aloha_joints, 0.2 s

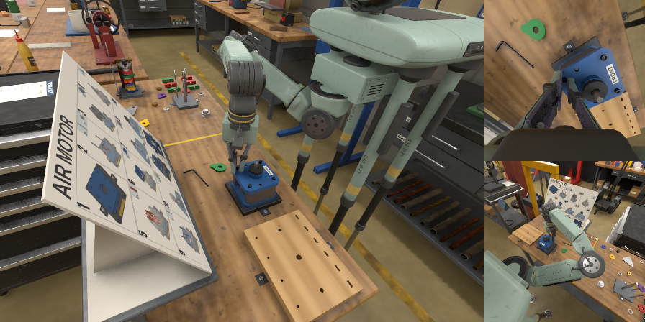R joints 61 112 -66 126 -58 95 14, 560 54 80, 0 -1 -100, -84 54 0, 8. Torso joints 612. Base. Camera 812 504 524, -39 -66 -64, -89 46 7
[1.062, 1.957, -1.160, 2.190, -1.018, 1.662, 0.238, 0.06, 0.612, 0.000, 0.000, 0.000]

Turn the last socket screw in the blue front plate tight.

[1.073, 1.961, -1.165, 2.188, -1.022, 1.646, 0.764, 0.04, 0.613, 0.000, 0.000, 0.000]
